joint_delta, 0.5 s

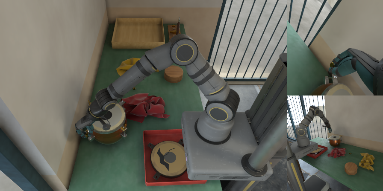R joints 28 36 36 99 -46 18 27, 583 34 190, -1 -1 -100, 99 16 -1, 5, tips 14 31 104, 18 48 105, 3 49 105. Torso joints 587. Base. Camera 339 523 945, 1 -69 -73, -100 -2 0

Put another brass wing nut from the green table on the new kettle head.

R670635651430539545211495t500508497i500495498m501495498 B500500500
